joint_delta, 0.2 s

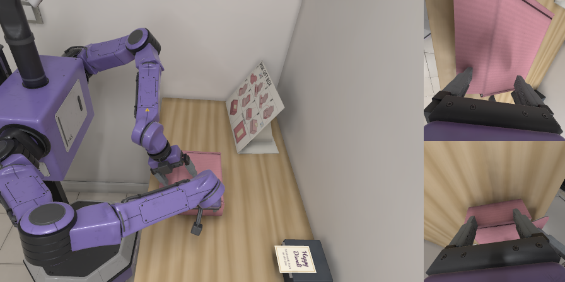R joints 111 51 62 90 -34 -80 -40, 549 -210 75, -1 38 -93, -100 -4 0, 79. L joints 118 -5 69 89 -64 -83 30, 478 -120 98, 44 2 -90, 90 3 44, 92. Torso joints 629. Base. Camera 512 -731 840, 6 73 -68, 100 0 10

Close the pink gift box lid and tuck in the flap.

R491492498495496509498501 L477489478496477526501502 B500500500
